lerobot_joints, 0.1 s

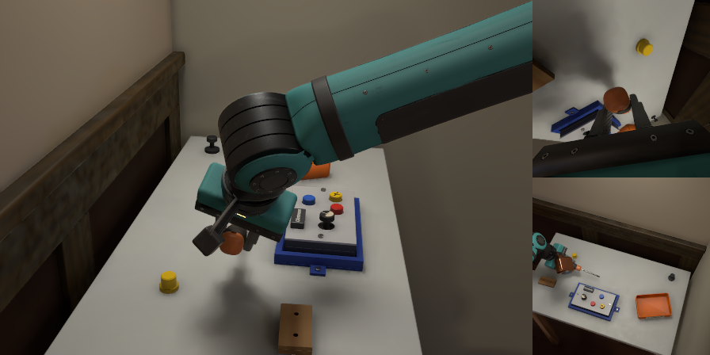R joints -21 11 101 -39 61 121, 785 143 76, 36 -46 -81, 93 20 30, 30. Camera 498 747 470, 34 -84 -42, -92 -39 3
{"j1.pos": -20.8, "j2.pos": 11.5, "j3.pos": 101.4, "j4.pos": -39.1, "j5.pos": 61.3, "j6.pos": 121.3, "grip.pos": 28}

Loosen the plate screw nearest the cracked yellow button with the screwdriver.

{"j1.pos": -18.5, "j2.pos": 10.5, "j3.pos": 99.9, "j4.pos": -34.4, "j5.pos": 60.4, "j6.pos": 126.1, "grip.pos": 0}
